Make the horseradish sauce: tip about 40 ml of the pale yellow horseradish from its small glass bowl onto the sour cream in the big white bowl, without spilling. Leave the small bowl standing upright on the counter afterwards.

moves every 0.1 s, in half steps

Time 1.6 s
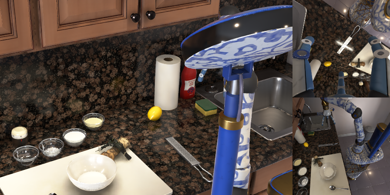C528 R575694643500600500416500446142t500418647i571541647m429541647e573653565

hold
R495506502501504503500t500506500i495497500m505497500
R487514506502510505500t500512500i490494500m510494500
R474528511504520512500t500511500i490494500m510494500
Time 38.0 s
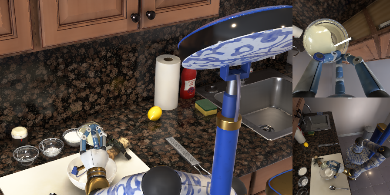C528 R464705588485447584482418446002t500491644i495506644m490498646e518689490

R511456489509500504500e511488498
R497640531464500495500e466528510
R492540510493500497500e489512500
R506356468536500505500e535470492
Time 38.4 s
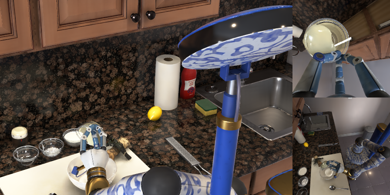C528 R464705588485447584482418445003t500491644i495506643m489497646e518689490

R509456488507500503500e513486499
R497640531464500495500e466526510
R492540510493500497500e489510502
R506354468536500505500t500520488i482480479m533491475e535470492
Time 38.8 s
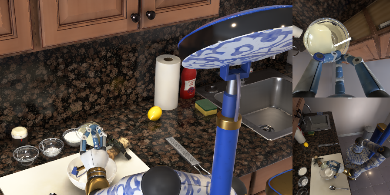C528 R464705588485448584482418446003t500491644i494506643m489497646e517689490

R511454489507500503500e513486499
R497638531464500495500e466526510
R492540510493500497500e489512502
R506356468536500505500e535472492
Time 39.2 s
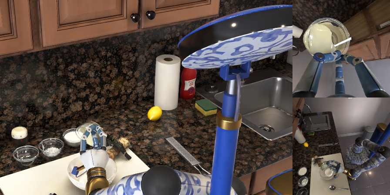C528 R464705588485448584482418446003t500491645i494506643m489497646e517689490

R511454489509500504500e513486499
R497638531464500495500e465526512
R492540510493500497500m534492475e489510502
R506354468536500505500e535470492
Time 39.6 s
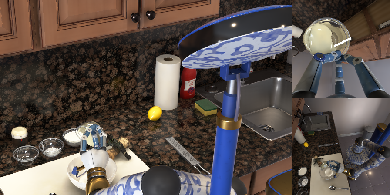C528 R464705588485447584482418445003t500491645i493506643m489497646e517689490

R509454488507500503500e515484499
R495660535458500492500e462528515
R489676539456502492500
R500570517
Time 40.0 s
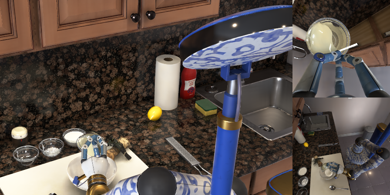C528 R464724592485462591480411459003t500491645i493506642m489497646e515691492

hold
R500498500
Rm535493475
hold
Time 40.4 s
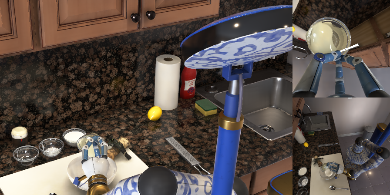C528 R464724592485463592480410460003t500491645i493506642m489497646e515691492

hold
hold
hold
R505360470539498504500e534476485
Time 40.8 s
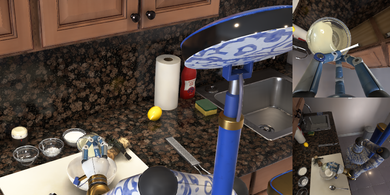C528 R464721591484461591480411458004t500491645i492506642m489497646e515691492

R511268449565498508500e554460478
R514432486523500502500e514492492
R502630533472502494500e462536509
R498534510497502497500e487516501
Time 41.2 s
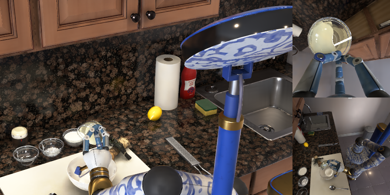C528 R465714590484452586479416449004t500492644i492506642m489497646e517689490

R507354466538500506500e534472490
R509456488509498504500e511488498
R496640533464500493500t499518488m535494475e463530512
R494542510493500497500e489512502
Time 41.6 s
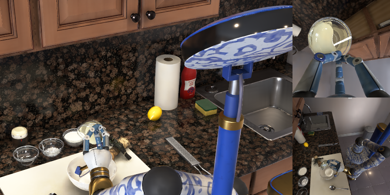C528 R465714590484451586479417449004t500492644i492507642m489497646e517689490

R506356468536500507500e533470491
R509456488507500503500e513486499
R496640533464500493500e465528512
R492540510493500497500e489512502
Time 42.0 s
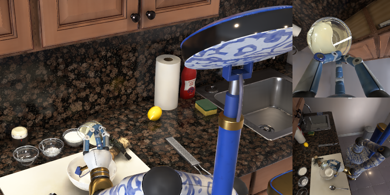C528 R465714590484451586479417449004t500492644i492507642m489497646e517689490

R507354466536500507500e535470492
R511454489507500503500e513484499
R496640533464500493500t499518489m536495474e465528512
R492540510493500497500e488512504
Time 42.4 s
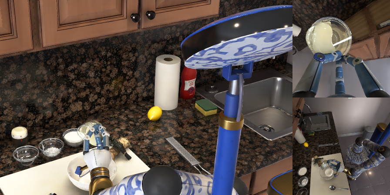C528 R465714590484451586479417449004t500492644i492507642m489498646e517689490

R507356466536500507500e535470492
R511454489507500503500e513486499
R494662538458500492500e458534514
R488678543456500492500e453540516
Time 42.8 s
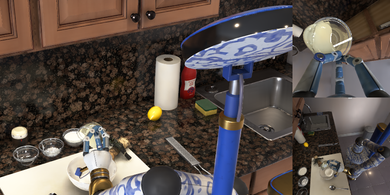C528 R465719591484455588479414453004t500492644i492507642m489498646e517690491

R500572517
hold
Rt499517489i484479480
Rt499517489
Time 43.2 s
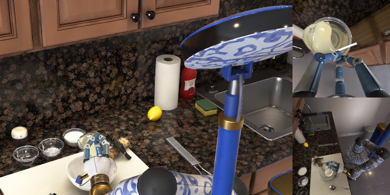C528 R465722592483459590479413456004t500492644i492507642m489498646e514692492

Rt499517489m537495474
Rt499517489
Rt499517489
Rt499517489
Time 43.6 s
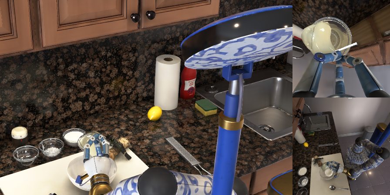C528 R465722592483459590479413456004t500492644i492507642m489498646e514691492

R502458490510500502500t499517489
R506336462544500508500t499517490e540466485
R509302454552500509500t498517490e546462486
R504494500504500500500t498517489e497502501
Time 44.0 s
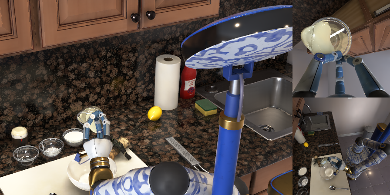C528 R467695586486440579482423438004t500493644i492508642m489498646e521685490

R495636535471500493500t498517489e460536510
R497496501506500500500t498517490e496506499
R508360467536500507500t498517489m537495473e534472490
R508502501498500499500t498517489e502496501
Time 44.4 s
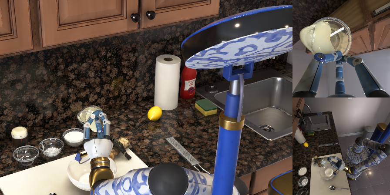C528 R467695586486438577482425437004t500493644i492508642m489498646e520686490

R493638534466500493500t498516489e464530510
R494498500503500499500t498516490e498502499
R508360467534500507500t498516490e536466490
R508500501497500501500t498516490e501494503
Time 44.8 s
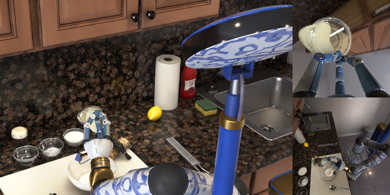C528 R467695586486438577482425437004t500493644i492508642m489498646e520686490

R493636534466500493500t498516490m538496473e466530510
R494496498503502499500t498516490e501502498
R509360465534500507500t498516490e538468491
R508500501497500501500t498516491e501494503
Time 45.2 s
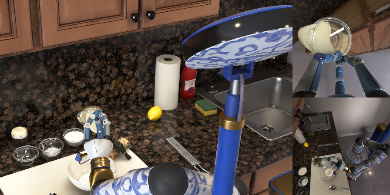C528 R467695586486438577482425437004t500493644i492508642m489498646e520686490

R492676544456500492500t498516491e453538516
R491658539461502491500t498516491
R503554514t498516491
Rt498516490
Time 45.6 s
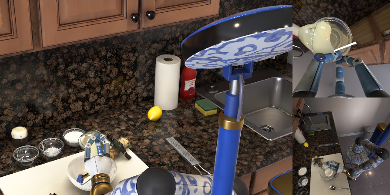C528 R466721592484457589478414454004t500493644i491508642m489498646e513692492

R498498499t498516490
Rt498515490
Rt498515491
Rt498515491
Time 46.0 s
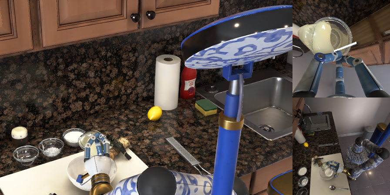C528 R466721592484458589478414455004t500493644i491508642m489498646e514691492

Rt498515491
Rt498515491
Rt498515491
Rt498515491m538496472
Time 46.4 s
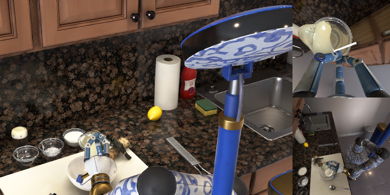C528 R466721592484458589478414455004t500493644i491508642m489498646e514691492

Rt498515491
Rt498515491
R500468494507500503500t498515491
R505350465539498509500t498515491e537468487
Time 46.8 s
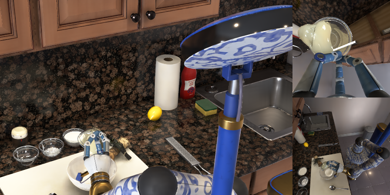C528 R465715591484453587479416451004t500493644i491508642m489498646e515691492

R509292450556498511500t498515491m539496472e551458485
R505470491510500502500t498515491e505498498
R496638533469502492500t498515491e460536508
R496520505501502498500t498514491e489510500
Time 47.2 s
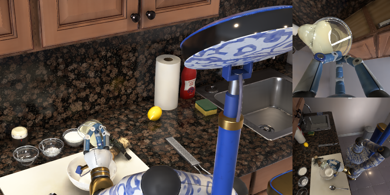C528 R465712590484449584479418446004t500492644i491508642m489498646e517689491

R506358468536500507500t498514491e533472491
R508478495504500501500t498515491e507492498
R496640533464500493500t498514492m539497472e466530510
R493520506496500499500t498514492e494506500
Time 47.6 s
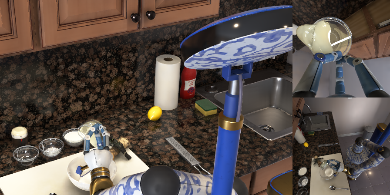C528 R465713590484449584479418446004t500492644i491508642m489498646e516690491

R507356466536500507500t497514492e535468492
R508476495504500501500t497514492e506492500
R495638535464500493500t497514492e466530510
R494518504498500499500t497514492e495504502
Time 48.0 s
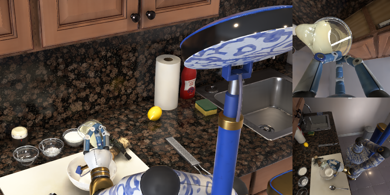C528 R465712590483449584479418446004t500492644i491508642m489498646e516690491

R509356465536500507500t497514492e537466493
R508478495501500503500t497514492e508490501
R493668540456500492500t497514492e456536513
R489666541461500491500t497514492e454540514
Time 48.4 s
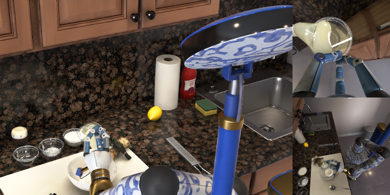C528 R465718591483453587478416451004t500493644i491508642m489498646e516690492

R501562515t497514492
R504504501494500500500t497514492m539497471
Rt497514492
Rt497514492m540497471
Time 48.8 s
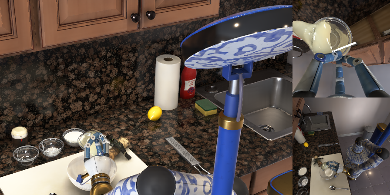C528 R465721592483457589478414454004t500493644i491508642m489498646e514691493

Rt497514492
Rt497513492
Rt497513492
Rt497513492
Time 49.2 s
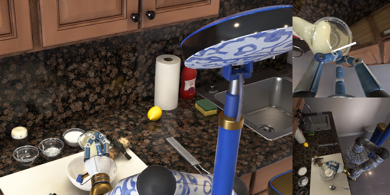C528 R465721592483457589478414454004t500492644i491508642m489498646e514691493

Rt497513492
Rt497513492m540498471
Rt497513492
Rt497513492
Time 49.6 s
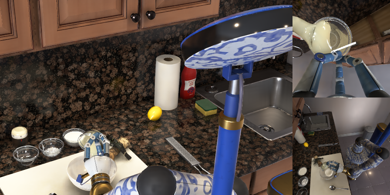C528 R465721592483457589478414454004t500492644i491508642m489498646e514691493

Rt497513492
Rt497513492
R502448488514500503500t497513493
R506324457548500510500t497513493e543466482
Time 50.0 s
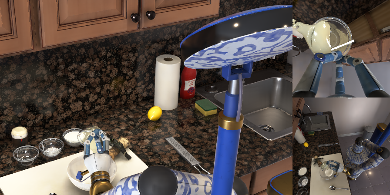C528 R465713590484450585479417448004t500492644i491508642m489498646e515690492

R509316454550500510500t497513493e546462488
R504520506496500499500t497513493e493506502
R496632533471500493500t497513493e463534507
R498474493513500501500t497513493e501500498
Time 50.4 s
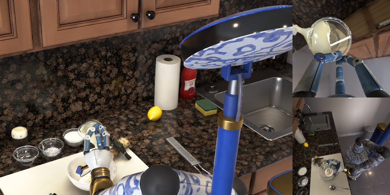C528 R465711590484447583479420444004t500492645i491508642m489498646e516689491

R508366467534500507500t497513492
R506526507489500500500t497513492
R493632534466500493500t497512493e467530509
R496474494510500502500t497512493e504496501
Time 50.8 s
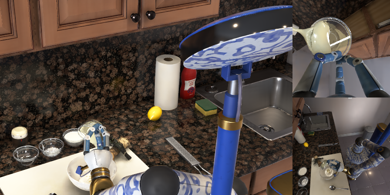C528 R465710590484447583479420444004t500492644i491508642m489498646e516690491

R508366467534500507500t497513493e534466494
R506526507490500498500t497513493e495502502
R491682546454500491500t497513493e454550504
R492650538464502493500t497512493
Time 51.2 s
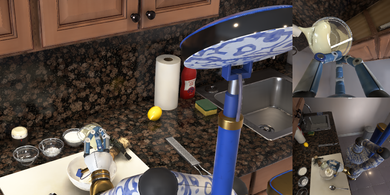C528 R465719592483453586478416450004t500492645i491508642m489498646e515691491

R502550511t497513493
Rt497513493
Rt497513493
R500498500498500499500t497513493
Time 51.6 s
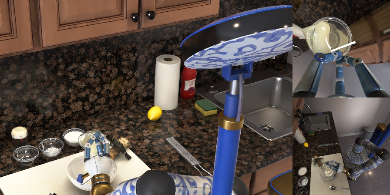C528 R466721592483455588478415452004t500492645i491508642m489498646e513693491

Rt497513493
Rt497513493
R499500502t497513492
Rt497512492
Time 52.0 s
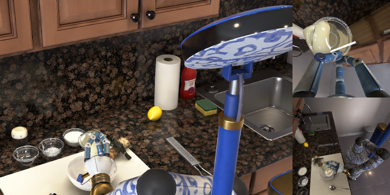C528 R466721592483456588478415453004t500492644i491508642m489498646e514693491

Rt497512493
Rt497512493
Rt497513493
Rt497513493
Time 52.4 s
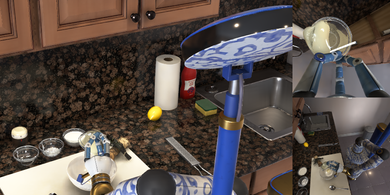C528 R466721592483456588478415453004t500492644i491508642m489498646e514693491

Rt496513493
Rt496513493
Rt496512493
R501484496504500501500t496512493
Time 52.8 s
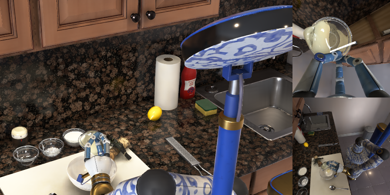C528 R466720592483456588478415453004t500492644i491508642m489498646e514693491

R503374469534500507500t496512493
R506278445560500510500t496512493e551460479
R503422475525500503500t496513493e516488493
R494632528473500492500t496512493e462536509
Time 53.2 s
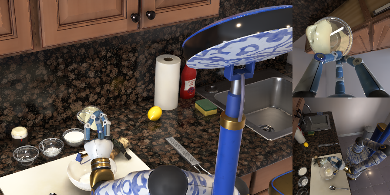C528 R467702587485441579480424439004t500492644i491508642m489498646e520688489

R493560512493500495500t496512493e480522501
R506362468536500507500t496512493e530474490
R510436485513500505500t496513493e517482496
R497634531466500493500t496513493e468528511
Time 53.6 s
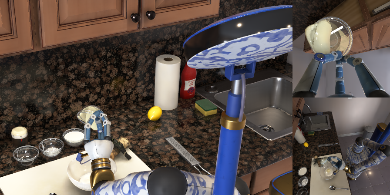C528 R467702587485439578480425437004t500492644i491508642m489498646e519688489

R491562513487500495500t496512493e486516503
R506362468534500507500t496512493e533470491
R510436485513500505500t496513493e516480498
R496634533466500493500t496513493e468526511
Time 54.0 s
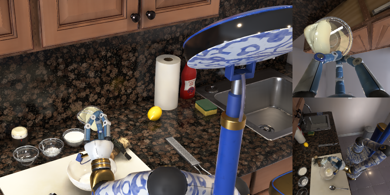C528 R466702587484439578480425438004t500492644i491508642m489498646e519688489

R492560516489500496500t496512493e484516502
R508360469536500507500t496512493e533470491
R510434485511500504500t496513493e519480496
R497634531464500493500t496513493e470526510
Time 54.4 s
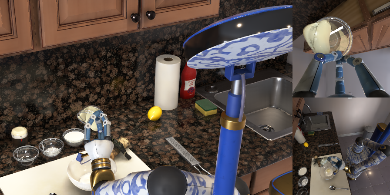C528 R467702587484440578480424438004t500492644i491508642m489498646e519688489

R491560513488500498500t496512493e484514502
R506362468536500507500t496512493e533470493
R510436485514500503500t496513493e519480496
R497634531464500493500t496513493e470526510
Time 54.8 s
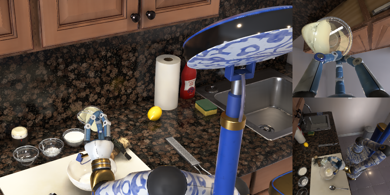C528 R467702587484439578480425437004t500492644i491508642m489498646e519688489

R491558513486500497500t496512493e486514503
R506360468536500507500t496512493e533470491
R510436485514500503500t496513493e516480498
R497634531466500493500t496513493e468526511
